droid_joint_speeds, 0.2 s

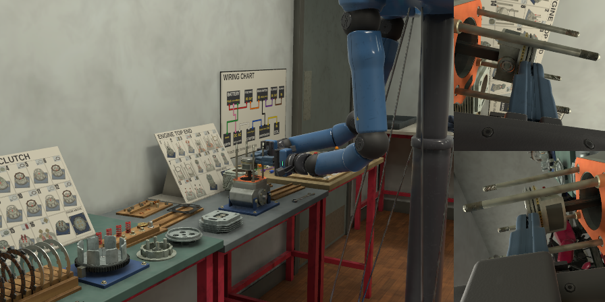R joints 1 9 66 91 -81 -15, 509 -5 967, 18 98 -3, -2 -3 -100, 1. L joints -40 -18 93 -111 -35 27, 470 45 967, 99 -13 -2, 2 3 100, 1. Torso joints 783. Base. Camera -329 1968 1349, 43 -89 -17, -90 -44 0

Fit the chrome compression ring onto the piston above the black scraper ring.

[0.00, 0.01, -0.05, 0.03, -0.01, -0.07, 1.00, -0.01, 0.02, -0.07, -0.10, -0.06, 0.05, 1.00, 0.000, 0.000, 0.000, 0.00]
